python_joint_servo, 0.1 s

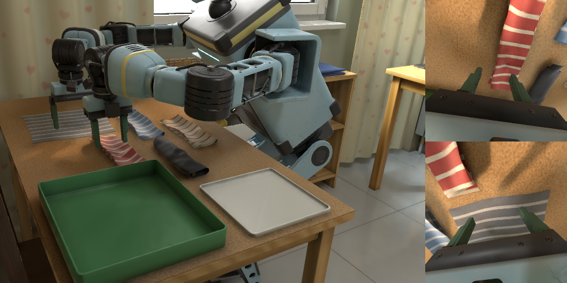R joints 121 12 -85 74 86 -93 -37, 589 -34 39, 0 1 -100, 99 15 0, 97. L joints 125 39 -87 102 93 -94 -18, 520 182 62, -4 0 -100, -99 -15 4, 60. Torso joints 278. Base. Camera 679 1203 506, -37 -84 -40, -92 38 5
right.servo_j([2.119, 0.205, -1.487, 1.283, 1.496, -1.617, -0.649])
right.gripper.move(0.097)
left.servo_j([2.181, 0.689, -1.521, 1.784, 1.617, -1.639, -0.319])
left.gripper.move(0.060)
torso.move(0.278)
base.move(0.000, 0.000, 0.000)

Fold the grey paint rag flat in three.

right.servo_j([2.120, 0.237, -1.482, 1.310, 1.499, -1.623, -0.657])
right.gripper.move(0.091)
left.servo_j([2.181, 0.627, -1.525, 1.760, 1.607, -1.630, -0.281])
left.gripper.move(0.057)
